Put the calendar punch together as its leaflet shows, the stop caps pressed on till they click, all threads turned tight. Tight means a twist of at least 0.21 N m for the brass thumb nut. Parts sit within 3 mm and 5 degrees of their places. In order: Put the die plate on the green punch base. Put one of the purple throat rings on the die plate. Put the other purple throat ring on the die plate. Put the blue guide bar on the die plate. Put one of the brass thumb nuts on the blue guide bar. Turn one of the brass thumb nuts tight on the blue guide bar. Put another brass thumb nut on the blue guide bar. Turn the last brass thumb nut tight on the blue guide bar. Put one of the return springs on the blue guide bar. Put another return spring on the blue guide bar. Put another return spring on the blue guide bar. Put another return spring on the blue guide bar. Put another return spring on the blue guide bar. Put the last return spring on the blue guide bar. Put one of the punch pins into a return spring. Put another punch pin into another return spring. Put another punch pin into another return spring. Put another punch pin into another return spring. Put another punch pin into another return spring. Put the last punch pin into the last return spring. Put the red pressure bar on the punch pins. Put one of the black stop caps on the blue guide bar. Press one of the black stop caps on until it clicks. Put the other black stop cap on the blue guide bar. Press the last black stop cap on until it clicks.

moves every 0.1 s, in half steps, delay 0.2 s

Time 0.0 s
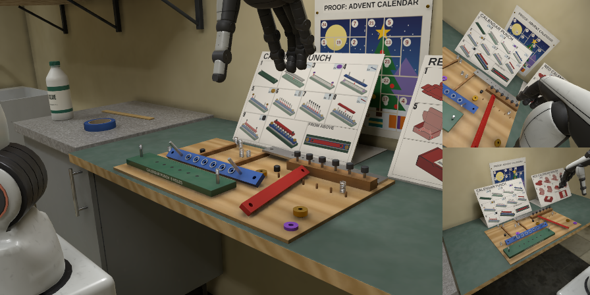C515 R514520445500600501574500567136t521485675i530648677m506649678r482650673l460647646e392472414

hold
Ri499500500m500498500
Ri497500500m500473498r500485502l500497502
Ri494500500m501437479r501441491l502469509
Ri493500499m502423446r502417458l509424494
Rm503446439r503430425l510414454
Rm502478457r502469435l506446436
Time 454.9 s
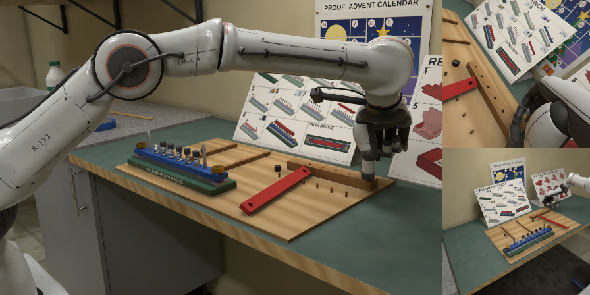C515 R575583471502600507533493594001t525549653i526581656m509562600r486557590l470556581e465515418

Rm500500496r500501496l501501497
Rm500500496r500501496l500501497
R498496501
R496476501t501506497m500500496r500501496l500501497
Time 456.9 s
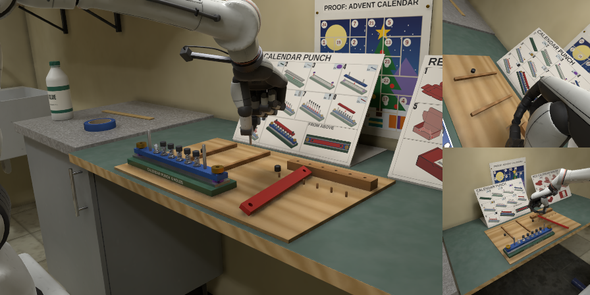C515 R513564497503600507534493594002t525549654i526581657m509564589r485560580l469559572e415484417

R404488540
R402488540
R402490540
R403490538
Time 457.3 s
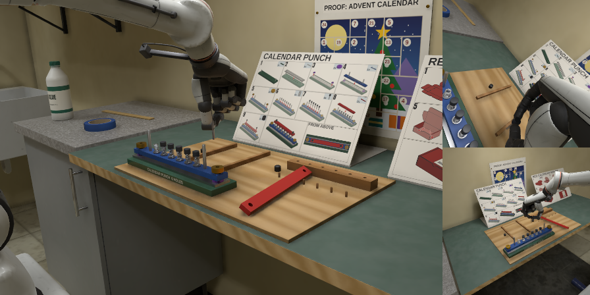C515 R491562506503600507534493594002t525549654i526581657m509564589r485560580l469559572e401482411

R405490537
R404496540
R407504538
R428518529
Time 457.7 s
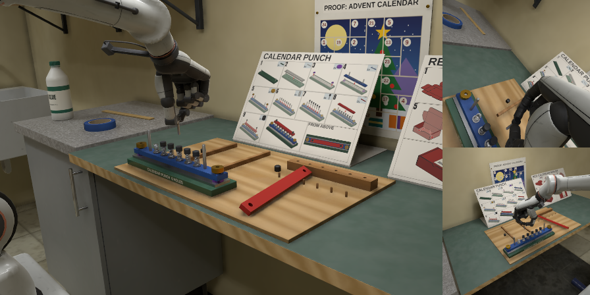C515 R470560514503600506534493594002t525549654i526581657m509564589r485560580l469559572e392482404

R457530517
R483526506
hold
hold
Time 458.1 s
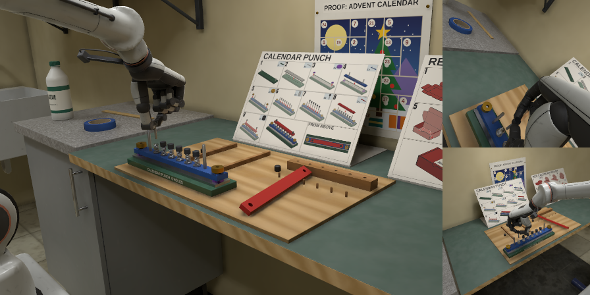C515 R456565520502600506533493594002t525549654i526581657m509564589r485560580l469559572e391482400

R499498498
hold
R501504497
R502514499
R502522499
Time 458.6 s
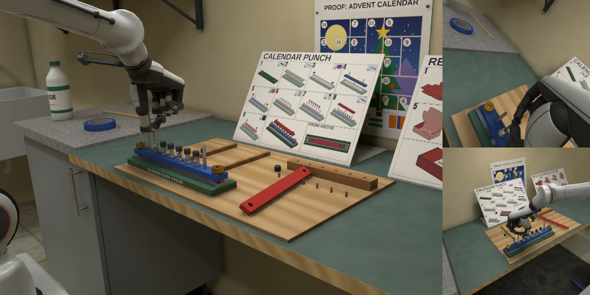C515 R456565520502600507533493594002t525549654i526581657m509564589r485560580l469559572e391482400

R499524498
R501524497
R501524497
R499520498
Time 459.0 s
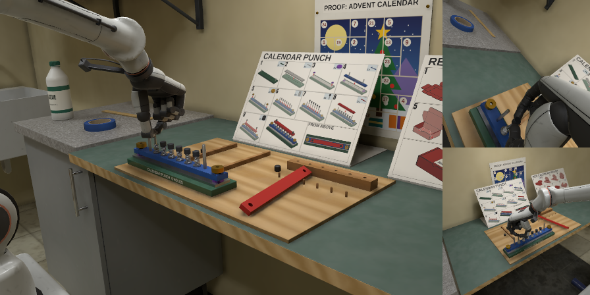C515 R456570520502600507533493594002t525549654i526581657m509564589r485560580l469559572e392482401

hold
R500500500
hold
hold
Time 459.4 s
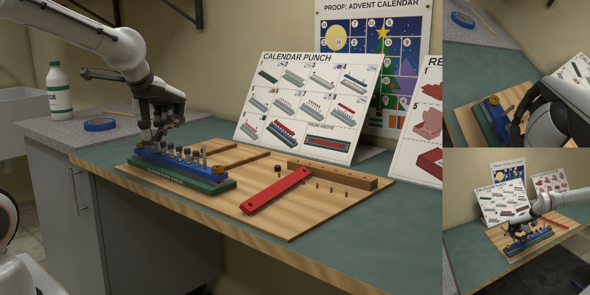C515 R456574520502600507533493594002t525549654i526581657m509564589r485560580l469559572e392482402

hold
hold
R503500497
hold
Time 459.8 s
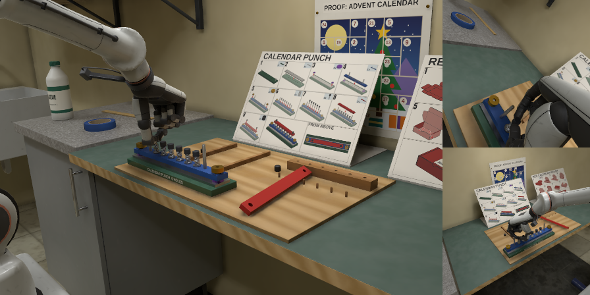C515 R456574520502600507533493594002t525549654i526581657m509564589r485560580l469559572e392482402

hold
hold
hold
R499506498
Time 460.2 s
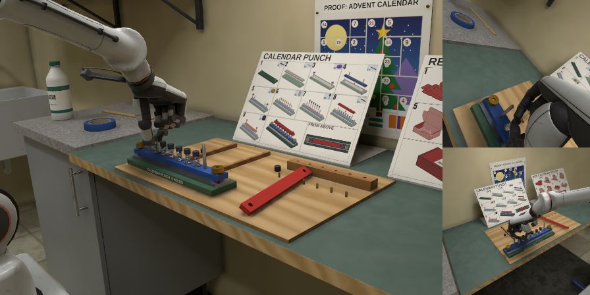C515 R456574520502600507533493594002t525549654i526581657m509564589r485560580l469559572e392482402

R499512498
R499510498
hold
hold
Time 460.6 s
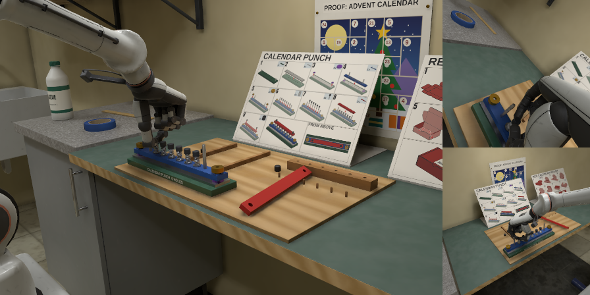C515 R456576520502600507533493594002t525549654i526581657m509564589r485560580l469559572e393482402

Rt500504499i500495498r500501499
Rt500501499i500498499
Rt500499500i500501500r500499500
Rt500499500r500499500
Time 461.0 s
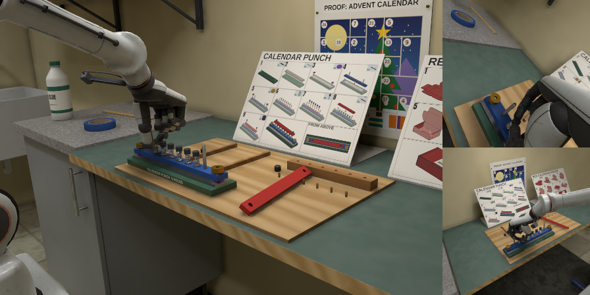C515 R456576520502600507533493594003t525549654i526581657m509564589r486561580l469559572e393482402

Rt500499500i500502500
Rt500498500i500502500
Rt500494500i499507499m500499503r500500502l500499502
Rt500495500m500499508r500499505
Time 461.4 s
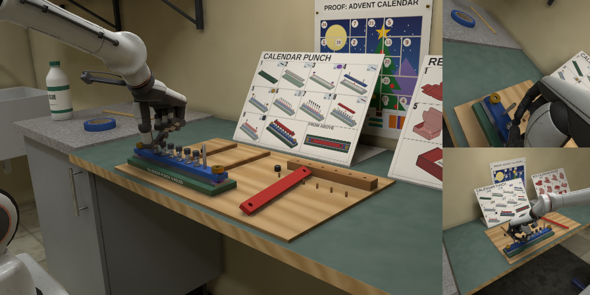C515 R456576520502600507533493594006t525547654i526583657m509564589r486560580l469559572e393482402

Rt500498500m500499508l500499506
Rt500501500m500500509r500498509l502496506
Rm499500508l501498507
Rm499499507r500499506l501499505
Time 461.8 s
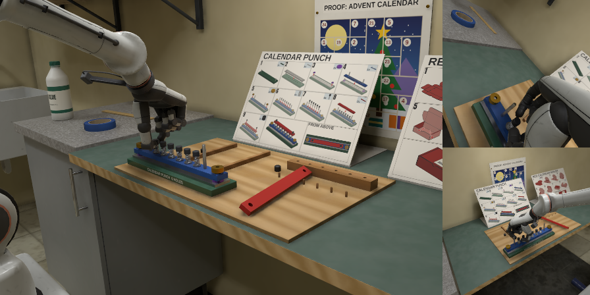C515 R456576520502600507533493594012t524543654i525590656m509563598r486558586l469557578e393482402

Rr500500503l500501504
Rm500500502r500500503l501500503
hold
R501494497500502500500t500497500i500503500
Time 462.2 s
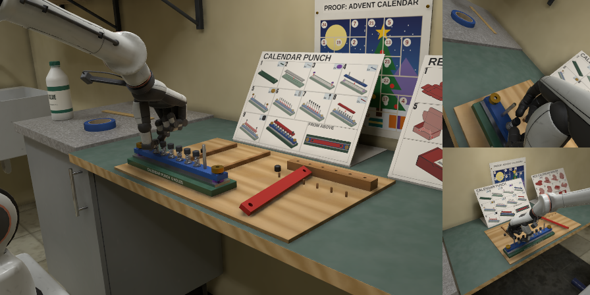C515 R456576520502600507533493594011t525544654i525590656m508561604r486557592l469556583e393482402

R503472497500508500500t499491500i499508500m500500501
R506450494500514500500
R524442479500524500500
R547448465500532500500
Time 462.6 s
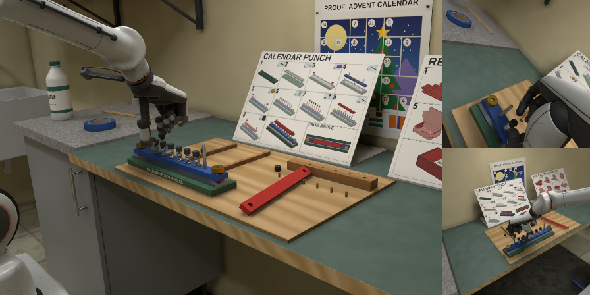C515 R457570519502600507539493592022t524536654i524597656m509562605r486557594l470556585e391482400

R558468455500534500500
R558486455498534501500
R555496458498536501500
R554500460498536501500
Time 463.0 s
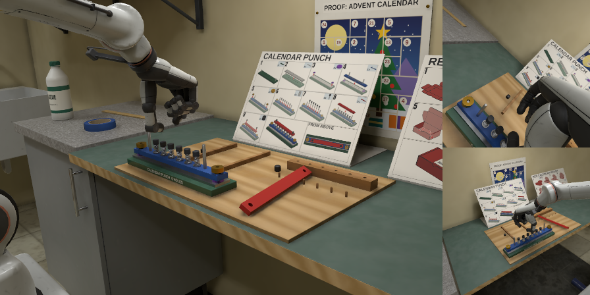C515 R468563511502600507560493579024t524535654i524598656m509562605r486557594l470556585e388483397

R550502462497536499500
R550504462497536499500
R548502462497536499500
R546504463497536499500
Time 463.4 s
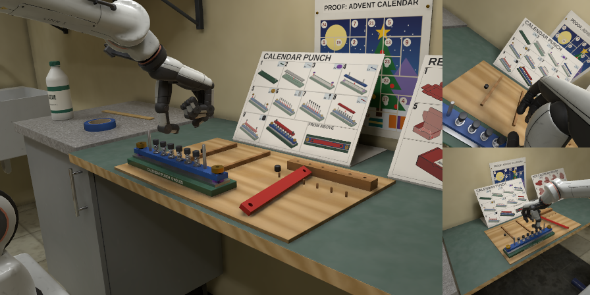C515 R479563503503600506580494560024t524535654i524598656m509562605r486557594l470556585e388483398

R545504464497534499500
R546504463497534499500
R547502465498536501500
R545502465498536501500
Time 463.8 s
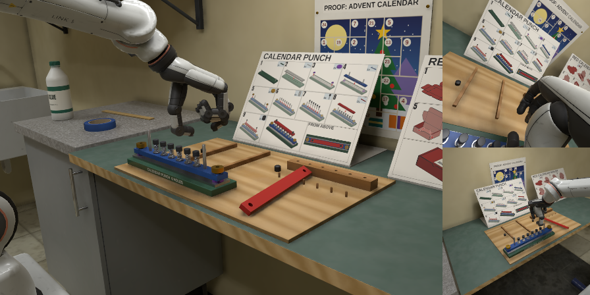C515 R490563495504600505593495537024t524535654i524598656m509562605r486557594l470556585e389482400

R543504466497536499500
R545504465497536499500
R545504465496536501500
R546504463496536501500
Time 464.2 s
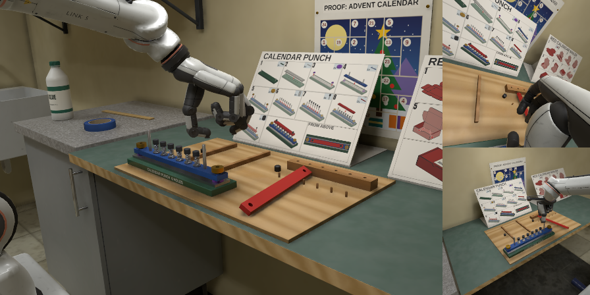C515 R498564488504600504599496513024t524535654i524598656m509562605r486557594l470556585e392482403

R546504463498534501500
R546504463498536501500
R548506462498536501500
R550508462498534501500
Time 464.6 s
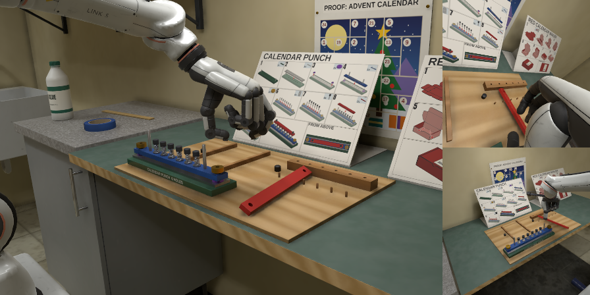C515 R510564479503600502598497483024t524535654i524598656m509562605r486557594l470556585e399482411

R553516458497536499500
R553526458497536499500
R548546462498536501500
R540562469498532501500
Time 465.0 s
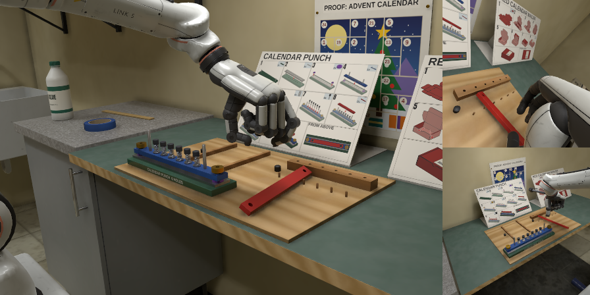C515 R522568471503600501590497457024t524535654i524598656m509562605r486557594l470556585e408483417

R523566481498526501500
R506558492498518501500
R497534499
hold
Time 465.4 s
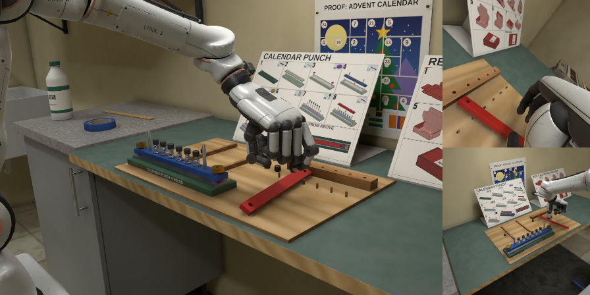C515 R528579466502600500580498440024t524535654i524598656m509562605r486557594l470556585e416485423

R497498499
hold
hold
hold
R499508498
